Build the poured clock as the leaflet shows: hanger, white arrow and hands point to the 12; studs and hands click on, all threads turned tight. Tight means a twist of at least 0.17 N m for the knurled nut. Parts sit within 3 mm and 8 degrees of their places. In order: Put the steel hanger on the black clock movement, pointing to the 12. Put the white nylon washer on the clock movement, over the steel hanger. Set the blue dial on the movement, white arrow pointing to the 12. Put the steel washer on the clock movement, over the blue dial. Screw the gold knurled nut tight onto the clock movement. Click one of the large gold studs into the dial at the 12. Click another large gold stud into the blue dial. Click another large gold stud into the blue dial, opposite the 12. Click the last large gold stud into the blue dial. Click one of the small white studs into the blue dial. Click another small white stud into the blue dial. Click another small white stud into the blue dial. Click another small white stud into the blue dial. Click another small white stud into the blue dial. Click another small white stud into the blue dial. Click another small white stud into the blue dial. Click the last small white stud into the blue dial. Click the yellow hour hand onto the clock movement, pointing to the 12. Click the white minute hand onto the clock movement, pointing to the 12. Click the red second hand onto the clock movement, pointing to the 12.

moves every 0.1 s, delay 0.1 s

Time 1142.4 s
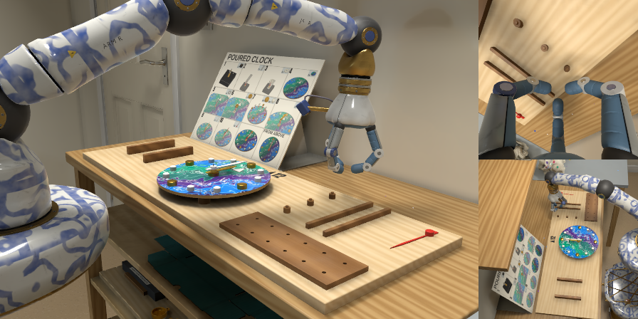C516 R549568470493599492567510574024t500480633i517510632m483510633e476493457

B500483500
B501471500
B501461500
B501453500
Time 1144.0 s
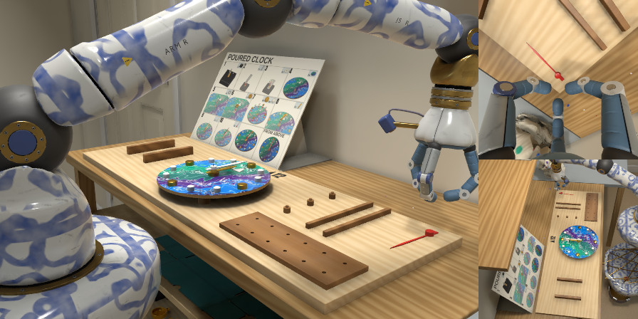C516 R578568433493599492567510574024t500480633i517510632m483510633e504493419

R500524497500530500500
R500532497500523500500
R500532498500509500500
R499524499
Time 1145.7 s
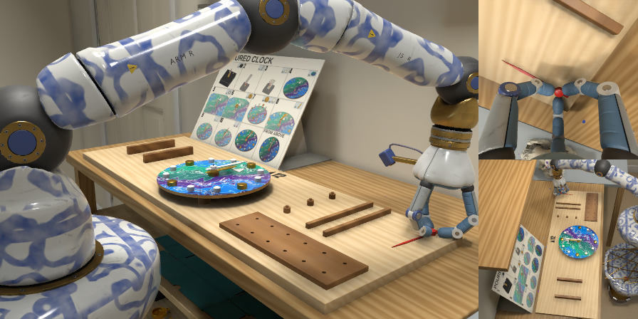C516 R578583432491600495585510551014t500486632i513507632m487508632e507499420

Rt500498501m501499501
Rt500501499i496497498m503498498
Rt500504497i490494494m508495494
Rt500509494i486492490m512493491
R500500499t500508495i488493492m511494492
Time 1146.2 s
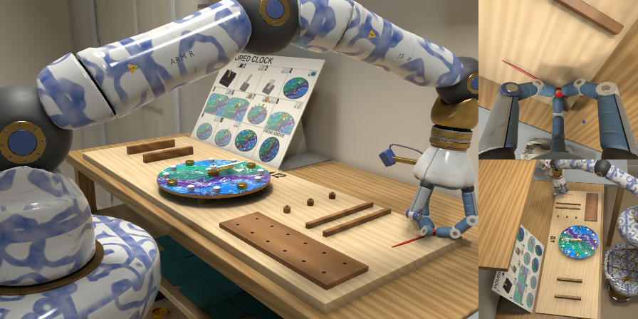C516 R578583432491599495585510551009t500488631i512507631m489506631e507499420

R500496499
R500491500
R500486500i488493491
R499481501
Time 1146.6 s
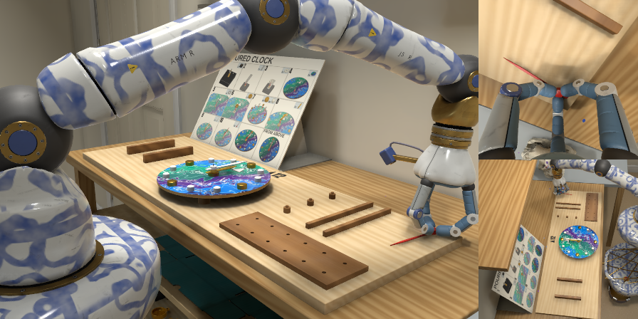C516 R578582432491599495585510551009t500488631i511507632m489506632e507498420

R497472502
R490468506500496500500
R477474514502487500500
R464483523503476501500
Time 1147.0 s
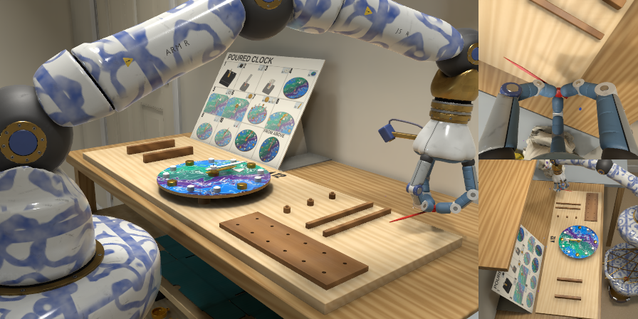C516 R576571433492600495584510553009t500488631i511507632m489506632e504492420

R458492527504465500500
R456497527504459500500
R456499527504457500500
R456499528504457500500
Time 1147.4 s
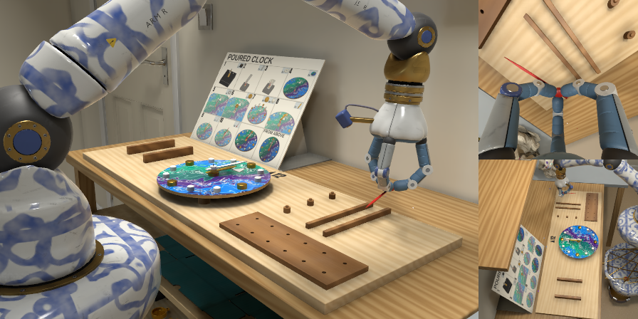C516 R560567444494600497551506586009t500488631i511507632m489506632e491477421

R456499528504458500500m512495491
R456499527503458499500
R456500527503457498500
R456500527502457499500
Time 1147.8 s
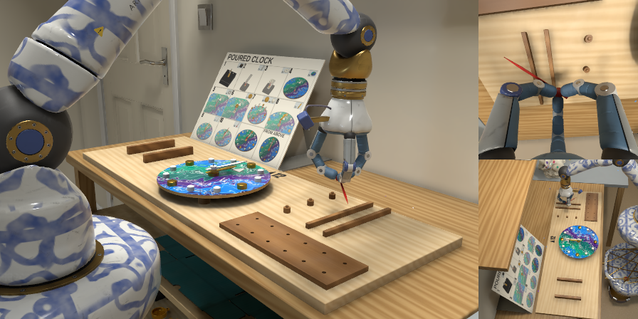C516 R541567456498600499491501600009t500488631i511507632m489506632e481467420

R456499527502458499500
R456499528502458498500
R456499528502457497500
R457500527501457497500e483493504
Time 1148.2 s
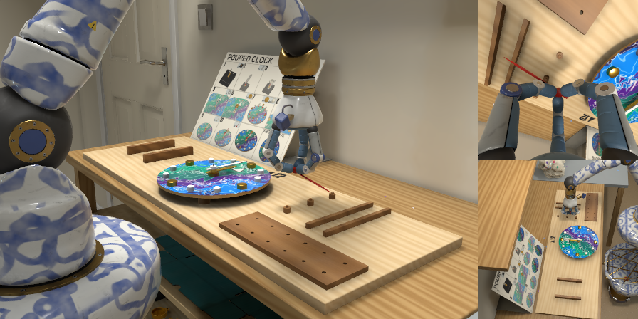C516 R523567468501600501434500575009t500488631i511507632m489506632e473462419

R457500527500457497500
R456500527500458497500
R456500527500458497500
R458500526499458497500
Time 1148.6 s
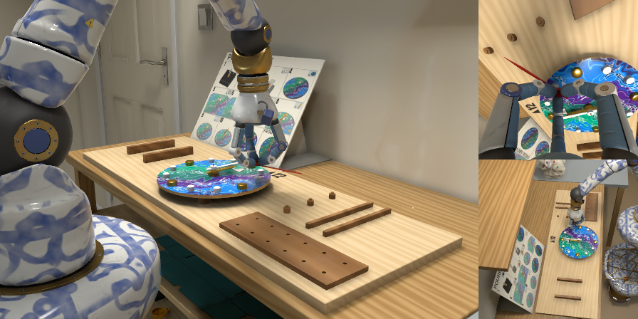C516 R505567480505600503402505521009t500488631i511507632m489506632e466459421

R462500524499458496500
R468502520499460496500
R477505514499466497500
R487506508499476498500
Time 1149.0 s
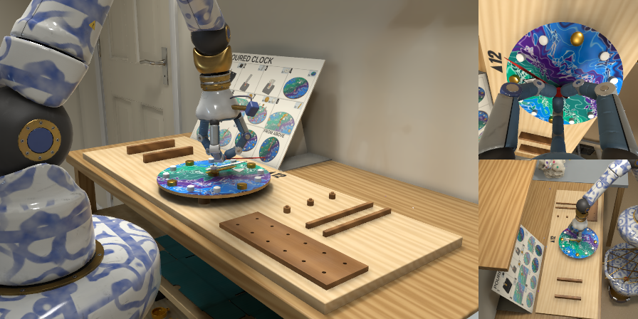C516 R489567491509599506409510461009t500488631i511507632m489506632e463459424

R495504503500489499500
R498501501501497500500
R500499500
hold
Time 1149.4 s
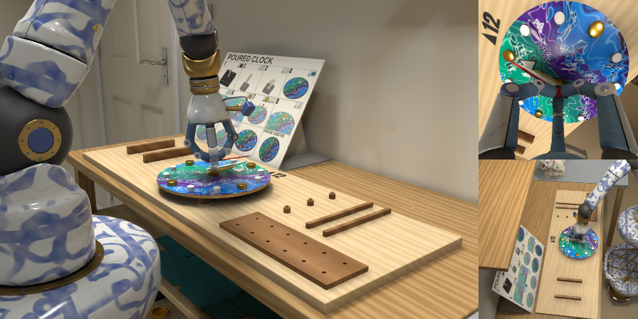C516 R485569493510599507420512441009t500488631i511507632m489506632e464460425

R501500500501500499500
R501501501503498498500t500506496m513495490
R501502501504497498500
R500503500503498498500
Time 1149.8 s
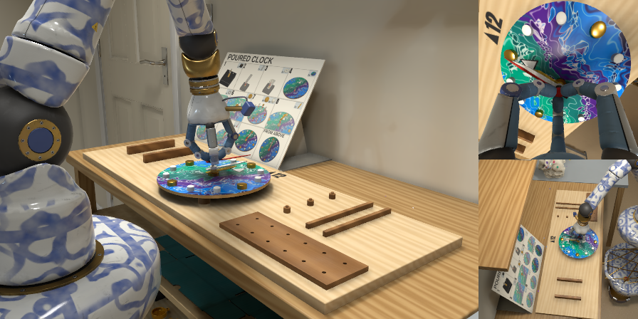C516 R486569494511599509421514441009t500488631i511506632m489506632e463459425

R500504500
R500503500
R500502500
hold
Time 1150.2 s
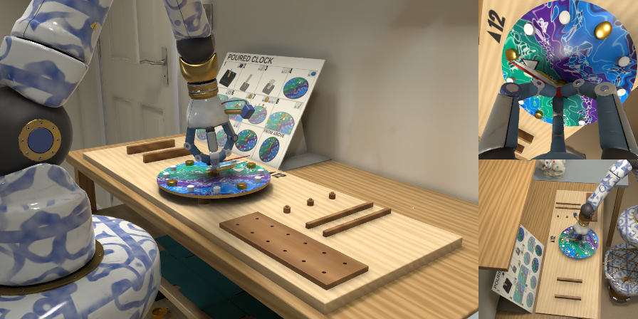C516 R486571494512599512422517440009t500488631i511506632m489506631e463459424

hold
R501501500
R502501501
R502501501
hold
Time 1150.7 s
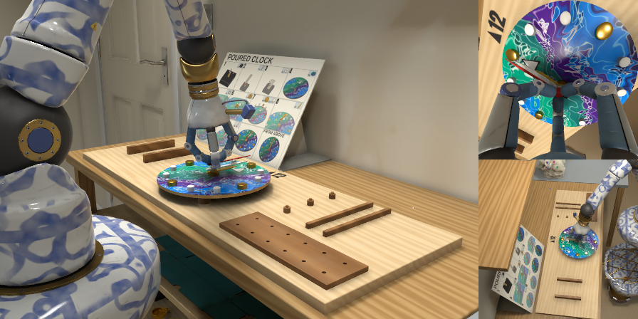C516 R486571494512599512422517440009t500488631i511506632m489506631e463459425

R499501499
R497501499
R497501499
hold
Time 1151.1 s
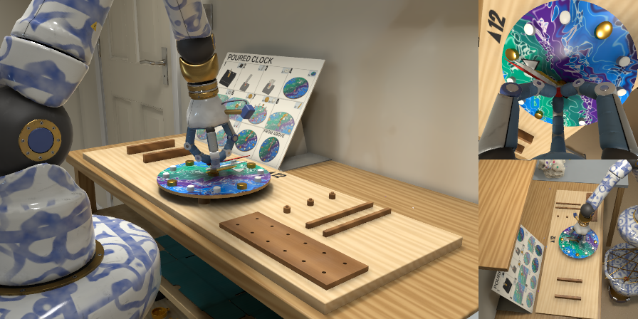C516 R486571494513599512422517440009t500488631i512506632m489506631e463459424

R501501499
R504501498
hold
hold
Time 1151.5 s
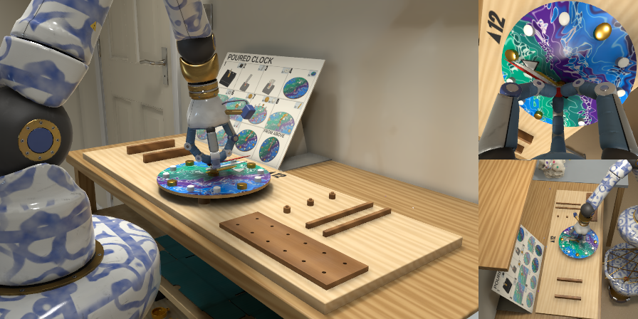C516 R486571493512599512422517440009t500488631i512506632m489506631e463459424

R499501502
R498501503
R498501503
hold
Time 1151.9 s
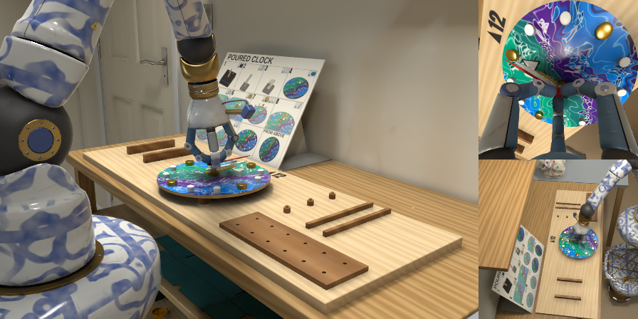C516 R486571494512599512422517440009t500488631i512506632m490506631e463459425

R500501499
R500501498
hold
R500502499
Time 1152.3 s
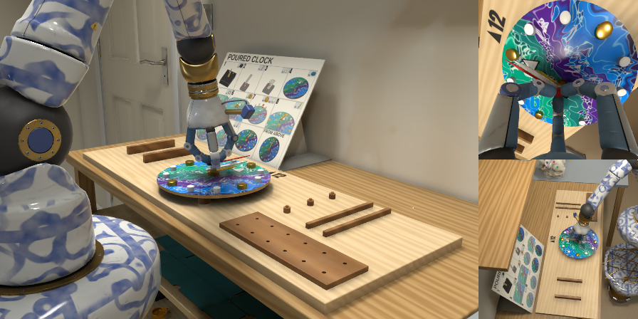C516 R486571494512599512422517440009t500488631i512506632m489506631e463459424

hold
hold
R499502499
R498501498
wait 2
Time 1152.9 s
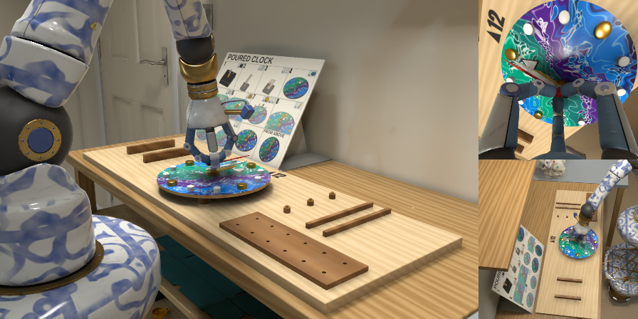C516 R486571493512598512422517440009t500488631i512506632m490506631e463459424

R502500500
R505500501
hold
hold
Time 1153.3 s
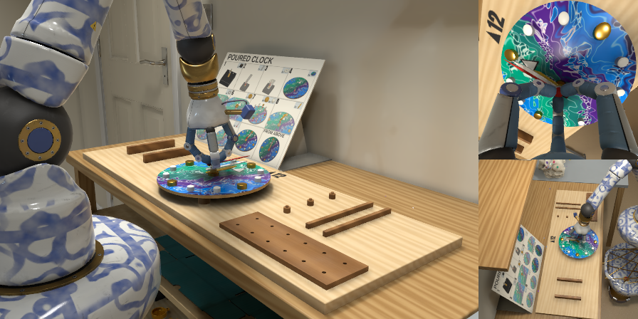C516 R486571493512599512422517440009t500488631i512506632m490506631e463459424

R497500501
R495501502
hold
R499501500
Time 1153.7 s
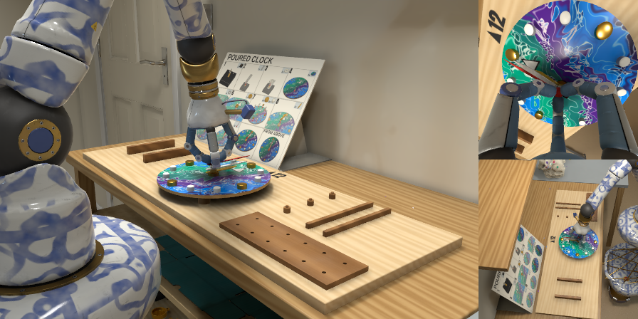C516 R486571494512599512422517440009t500488631i512506632m490506631e463459425

R501501498t500506497i487493490m513496490
R502501496
R502501496
hold
